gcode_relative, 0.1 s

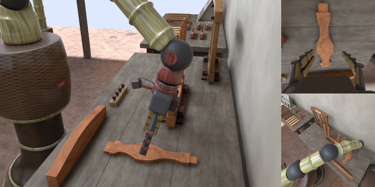R 719 -238 71, -25 -12 -96, 19 -98 7, 102. Base. Camera 942 -796 553, -35 81 -47, 92 39 -2

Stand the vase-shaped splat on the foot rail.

G91 G1 X-0.3 Y2.9 Z-2.3 A1.0 B1.5 C-0.3 S102.0
